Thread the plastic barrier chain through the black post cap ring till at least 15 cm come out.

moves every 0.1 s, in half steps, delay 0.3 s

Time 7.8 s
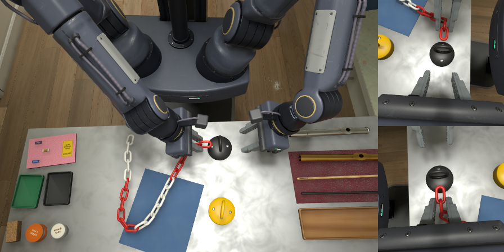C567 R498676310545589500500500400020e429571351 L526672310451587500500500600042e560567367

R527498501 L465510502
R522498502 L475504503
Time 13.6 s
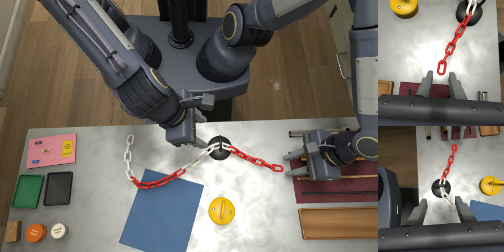C567 R500655310545589500500499400055e427566362 L554677294452588500500500600031e565574351

L497480500
hold
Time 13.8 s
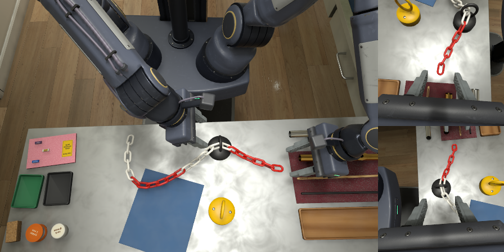C567 R500655310545589500500499400055e427566362 L554668294452588500500500600055e564571356

hold
hold
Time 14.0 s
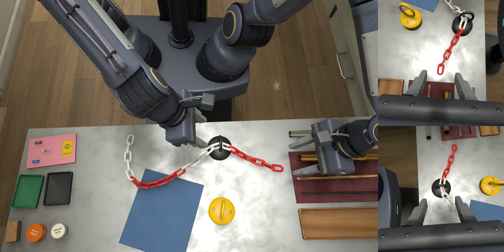C567 R500655310545589500500499400055e427566362 L554663294452588500500500600055e564570358

hold
hold
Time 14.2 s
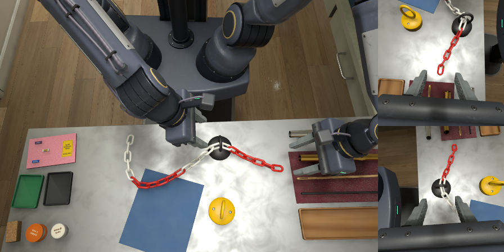C567 R500655310545589500500499400055e427566362 L554663294452588500501500600055e564570358

hold
hold
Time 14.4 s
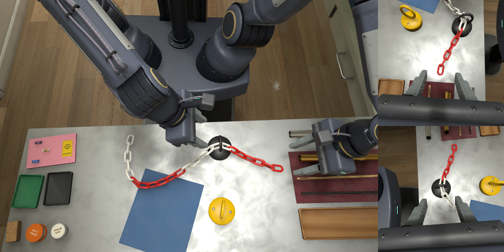C567 R500655310545589500500499400055e427566362 L554663294452588500501500600055e564570358

hold
hold
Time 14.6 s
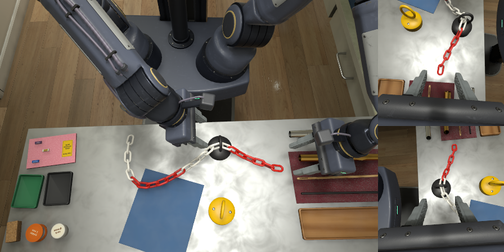C567 R500655310545589500500499400055e427566362 L554663294452588500500500600055e564570358

hold
hold
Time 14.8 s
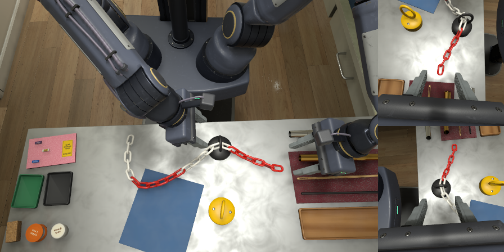C567 R500655310545589500500499400055e427566362 L554663294452588500500500600055e564570358

hold
hold
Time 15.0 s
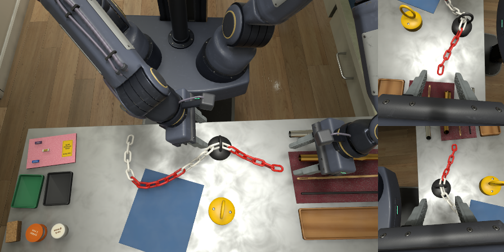C567 R500655310545589500500499400055e427566362 L554663294452588500500500600055e564570358

done
